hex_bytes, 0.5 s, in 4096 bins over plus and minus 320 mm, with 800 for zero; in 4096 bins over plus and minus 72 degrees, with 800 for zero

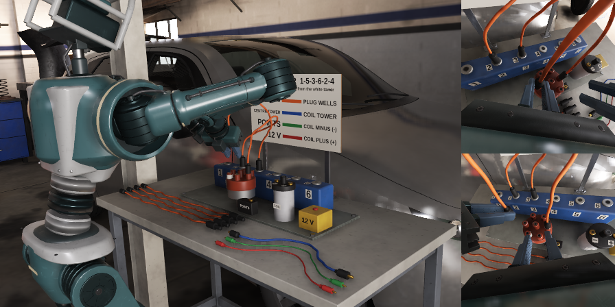R -8 306 1379, 30 72 63, 90 0 -43, 27. L -32 312 1479, 68 73 11, 15 1 -99, 15. Base. Camera 1330, -1 22 98, 100 5 0

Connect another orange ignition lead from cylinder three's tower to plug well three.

6D59E17139A77F764FC0987183A92D8328037D6FF6800800800
